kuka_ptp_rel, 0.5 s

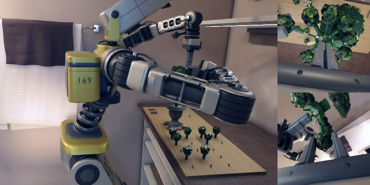R joints 77 54 -80 114 -15 36 28, 384 -6 1101, -8 100 -5, -35 -7 -94, 35. L joints 115 24 -87 89 -67 103 -125, 427 75 1122, 0 0 -100, 23 97 0, 4. Torso joints 388. Base. Camera -163 -886 1255, 33 91 -25, 94 -33 6

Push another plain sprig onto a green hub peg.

R: PTP_REL {A1 0.44, A2 -1.78, A3 -0.68, A4 -1.04, A5 -0.90, A6 -1.21, A7 0.41}
R: GRIP(33.7)
L: GRIP(0.0)
